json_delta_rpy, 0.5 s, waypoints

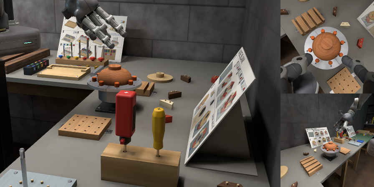R 427 205 286, 13 53 -84, 97 -23 0, 63, tips 0 -44 176, 30 124 157, 0 42 178, -30 125 157. Camera 1241 -630 478, -57 76 -33, 80 61 3

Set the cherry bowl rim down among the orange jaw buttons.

{"done": true}
